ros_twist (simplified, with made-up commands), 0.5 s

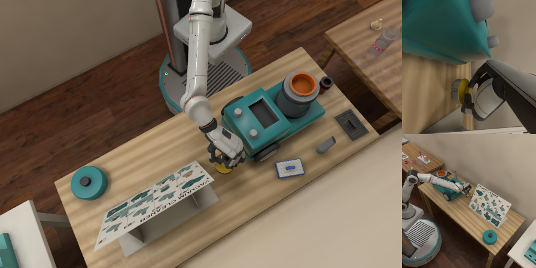R 583 -489 88, 29 -49 -83, 86 51 0, 6, tips 24 46 154, 25 84 156, 9 63 90, -14 59 80, -31 59 73. Base. Camera 715 -697 1133, -26 22 -94, 73 69 -4

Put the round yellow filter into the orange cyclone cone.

twist: {linear: {x: 0.002, y: 0.031, z: 0.226}, angular: {x: 0.00, y: 0.00, z: 0.14}}
gripper: {position: 0.000}
thumb: {thumb_x: 0.002, thumb_y: 0.009, thumb_z: -0.004}
index: {index_x: 0.003, index_y: -0.011, index_z: -0.005}
middle: {middle_x: 0.000, middle_y: 0.000, middle_z: 0.000}
ring: {ring_x: -0.001, ring_y: 0.004, ring_z: -0.002}
little: {little_x: 0.000, little_y: 0.000, little_z: 0.000}
cmd_vel: {linear: {x: 0.000, y: 0.000}, angular: {z: 0.000}}
